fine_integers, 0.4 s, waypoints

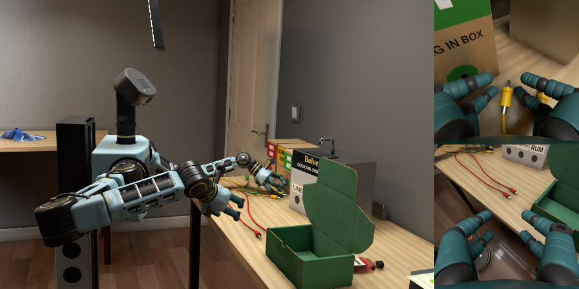R 352 -287 154, 51 64 -57, 78 -62 0, 44, tips 19 -30 131, 19 30 131, -19 30 131, -19 -30 131. L 688 301 27, 74 -44 -50, -51 -86 0, 33, tips 19 25 110, 19 -25 109, -19 -22 131, -19 20 131. Base. Camera 168 -1393 546, 13 97 -18, 99 -12 4
35171,-28724,15368,-22265,-10802,-11657,4358,1858,-2997,13092,1857,2981,13091,-1857,2981,13091,-1857,-2978,13090,68780,30124,2744,24317,-6620,13959,3345,1857,2490,10962,1857,-2475,10896,-1857,-2192,13109,-1857,2035,13104,0,0,0

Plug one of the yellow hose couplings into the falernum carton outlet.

35228,-28609,15367,-22438,-10682,-11656,4401,1858,-3015,13130,1857,3109,13147,-1857,3109,13147,-1857,-3110,13147,68582,30111,1663,24779,-7168,12828,3325,1857,2423,10949,1857,-2450,10986,-1857,-1807,13081,-1857,2492,13146,-9,1,2
